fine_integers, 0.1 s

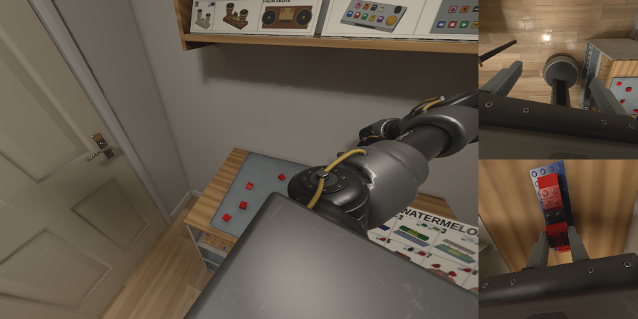R -34 -788 99, 0 0 -100, 29 -96 0, 30. L 585 185 483, 0 0 -100, 0 -100 0, 110. Base. Head -54 41. Camera 99 -69 691, 44 -61 -66, -81 -58 0
-3402,-78769,9888,31051,4617,25,3034,58532,18548,48315,31415,4,-17,11000,0,0,0,-9497,7213

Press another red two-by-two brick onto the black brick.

-3394,-78782,9822,31054,4609,27,0,58531,18528,48317,31414,4,-16,11000,-4,-1,-4,-9475,7210
